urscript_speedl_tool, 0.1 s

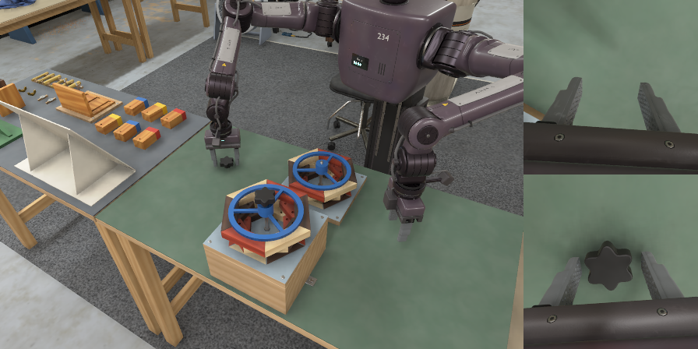R -164 803 1001, 0 100 1, -100 0 -2, 64. L 298 730 626, 0 100 0, 5 0 -100, 60. Base. Camera 822, -4 65 76, 100 5 0

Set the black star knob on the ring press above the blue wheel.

speedl(in_tool([0.000, 0.000, 0.000, 0.00, 0.00, 0.00]), a=5) # right
rq_move(200) # right
speedl(in_tool([0.000, 0.000, 0.000, 0.00, 0.00, 0.00]), a=5) # left
rq_move(117) # left
set_base([0.000, 0.000, 0.00])
